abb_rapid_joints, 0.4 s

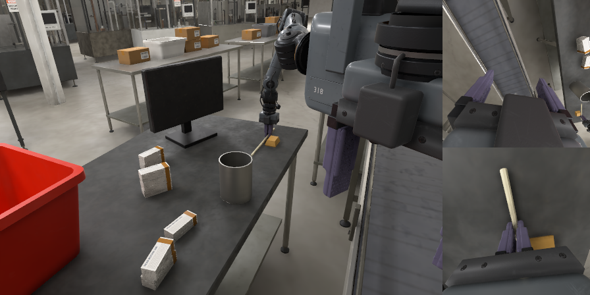R joints 67 136 -146 101 -17 5 18, -160 -595 13, 0 0 -100, -54 84 0, 10. L joints 142 -4 130 76 74 58 -150, 531 408 490, 0 0 -100, 0 -100 0, 94. Torso joints 560. Camera 753 513 658, -44 -78 -45, -86 50 -3
T_ROB_R: MoveAbsJ [67.3,135.5,-146.5,101.3,-16.6,5.4,17.6], vmax, fine, tool0;
T_ROB_R: g_MoveTo 9.5;
T_ROB_L: MoveAbsJ [141.6,-4.4,129.9,75.5,74.0,57.5,-150.4], vmax, fine, tool0;
T_ROB_L: g_MoveTo 94.0;
Set_torso [559.6];

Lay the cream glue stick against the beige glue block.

T_ROB_R: MoveAbsJ [68.3,137.6,-146.6,102.2,-18.0,3.8,15.9], vmax, fine, tool0;
T_ROB_R: g_MoveTo 0.0;
T_ROB_L: MoveAbsJ [141.5,-4.4,129.9,75.6,74.0,57.5,-150.5], vmax, fine, tool0;
